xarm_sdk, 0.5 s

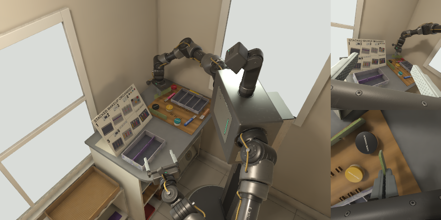R 365 -683 111, 0 -1 -100, 53 -85 1, 3. L 434 114 426, 18 -98 -7, -98 -19 8, 110. Base. Camera 479 778 1381, -8 -71 -70, -99 11 0
right.set_servo_cartesian([364.5, -682.7, 110.6, 179.3, 0.1, 31.8])
right.set_gripper_position(21)
left.set_servo_cartesian([434.1, 114.3, 425.7, 130.0, -83.8, -29.2])
left.set_gripper_position(850)
base.move(0.0, 0.0, 0.0)

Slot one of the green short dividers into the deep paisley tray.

right.set_servo_cartesian([399.6, -556.2, 110.8, 179.7, 0.1, 13.7])
right.set_gripper_position(0)
left.set_servo_cartesian([434.8, 114.6, 425.5, 130.0, -83.8, -29.2])
